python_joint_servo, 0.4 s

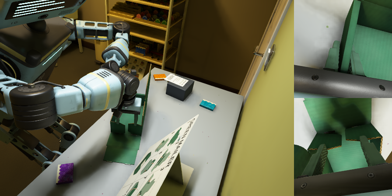R joints 139 34 -112 98 -74 72 -35, 532 -149 78, 0 9 -100, -100 -6 -1, 62. L joints 120 23 -102 115 -133 84 -79, 529 57 25, 59 2 -81, 4 -100 1, 14. Torso joints 338. Base. Camera 660 -774 705, -6 79 -62, 99 14 7
right.servo_j([2.431, 0.588, -1.949, 1.704, -1.290, 1.264, -0.606])
right.gripper.move(0.062)
left.servo_j([2.092, 0.400, -1.783, 2.005, -2.329, 1.464, -1.384])
left.gripper.move(0.014)
torso.move(0.338)
base.move(0.000, 0.000, 0.000)

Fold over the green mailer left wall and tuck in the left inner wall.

right.servo_j([2.430, 0.588, -1.949, 1.704, -1.294, 1.262, -0.606])
left.servo_j([2.095, 0.399, -1.790, 2.013, -2.362, 1.471, -1.369])
